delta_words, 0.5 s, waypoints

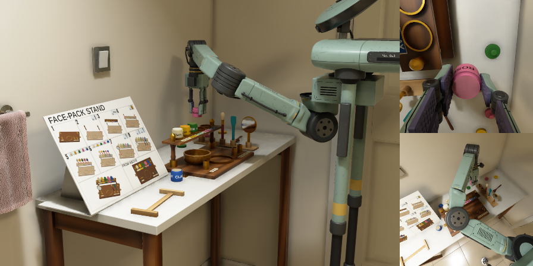R -12 358 2038, 0 100 1, -84 0 54, 38. Base. Camera 1324, 0 22 98, 100 0 0

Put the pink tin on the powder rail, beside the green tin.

R right 3 up 3 near 111 ccw 5 close 10 B500500500
